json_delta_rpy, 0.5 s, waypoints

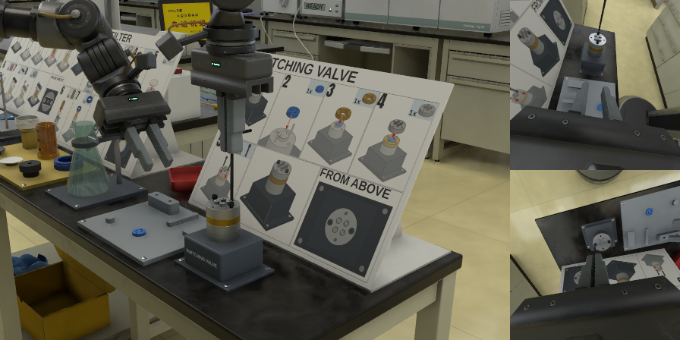R 600 -69 192, 0 0 -100, -18 98 0, 3. L 570 113 124, 7 -78 -62, -100 -9 0, 24. Base. Camera 194 -764 423, 51 80 -32, 84 -54 0

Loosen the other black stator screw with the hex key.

{"right": {"position": {"x": -0.9, "y": 1.2, "z": -3.8}, "rotation": {"roll": 0.0, "pitch": 0.0, "yaw": 0.2}, "grip": 0.00}, "left": {"position": {"x": -0.1, "y": 0.1, "z": 0.0}}, "base": {"forward": 0.1, "left": 0.0, "turn_left": 0.0}}
